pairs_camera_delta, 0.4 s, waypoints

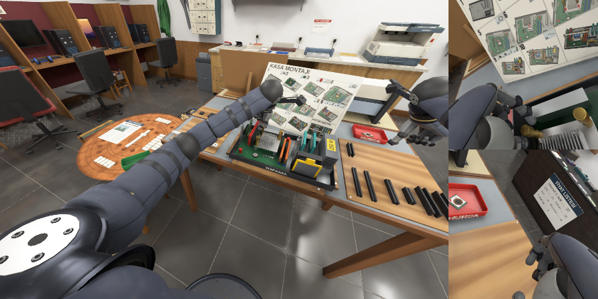R 613 -16 521, -1 73 68, 99 -9 11, 25, tips 17 19 106, 16 75 108, 6 44 74, -10 40 66, -21 39 60. L 171 -101 661, -1 72 69, -17 68 -71, 0, tips 2 -36 124, 28 -57 125, 7 -45 69, -10 -42 62, -21 -41 56. Base. Camera 1263, 0 -73 -68

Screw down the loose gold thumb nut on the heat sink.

R: position x=+0 y=+0 z=+0 rotation rx=+0.0 ry=-0.1 rz=-0.1 grip=+1 thumb thumb_x=+0 thumb_y=+0 thumb_z=+0 index index_x=+0 index_y=+1 index_z=+0 middle middle_x=+0 middle_y=+0 middle_z=+0 ring ring_x=+0 ring_y=+0 ring_z=-1 little little_x=+0 little_y=+0 little_z=+0 | L: position x=+0 y=+0 z=+0 grip=+9 thumb thumb_x=+14 thumb_y=+5 thumb_z=-1 index index_x=-13 index_y=-5 index_z=+0 middle middle_x=+0 middle_y=+0 middle_z=-1 ring ring_x=+0 ring_y=+0 ring_z=-1 little little_x=+0 little_y=+0 little_z=+0 | base forward=+0 left=+0 turn_left=+0.0
